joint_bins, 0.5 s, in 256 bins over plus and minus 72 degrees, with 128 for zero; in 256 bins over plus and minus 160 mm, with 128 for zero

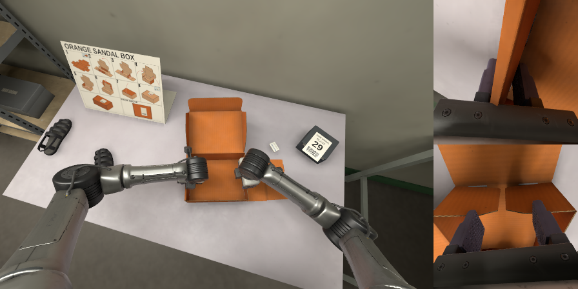R joints 20 26 -52 114 33 -103 139, 361 -109 96, 0 1 -100, -99 -16 0, 69. L joints 46 26 -94 101 43 -96 83, 360 125 36, -1 34 -94, 2 -94 -34, 25. Torso joints 481. Base. Head 0 69. Camera 216 0 805, 36 0 -93, 0 -100 0

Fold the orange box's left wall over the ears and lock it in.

129 128 128 130 128 126 129 80 130 131 128 133 131 130 129 40 127 128 128 128 128 128
